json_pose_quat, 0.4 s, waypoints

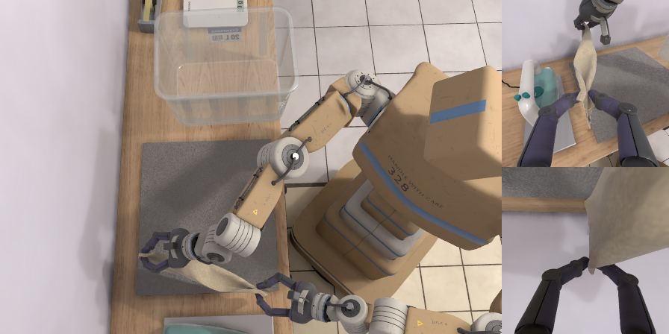R 677 -406 194, 54 -60 -59, 74 68 -1, 0, tips 0 0 145, 0 16 145. L 555 -135 195, 39 -77 -50, -89 -45 0, 0, tips 0 11 145, 0 -6 143. Camera 623 -108 1328, -24 -22 -95, -68 73 0
{"right": {"position": [0.677, -0.406, 0.194], "rotation": [0.414, 0.355, 0.817, -0.187], "gripper": 0.000, "thumb": [0.000, 0.000, 0.145], "index": [0.000, 0.016, 0.145]}, "left": {"position": [0.555, -0.135, 0.195], "rotation": [0.261, 0.739, -0.453, 0.426], "gripper": 0.000, "thumb": [0.000, 0.011, 0.145], "index": [0.000, -0.006, 0.143]}}

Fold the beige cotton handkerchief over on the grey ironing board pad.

{"right": {"rotation": [0.412, 0.355, 0.819, -0.181], "thumb": [0.000, 0.011, 0.138], "index": [0.000, -0.004, 0.137]}, "left": {"rotation": [0.259, 0.740, -0.450, 0.428], "thumb": [0.000, -0.002, 0.139], "index": [0.000, 0.008, 0.137]}}
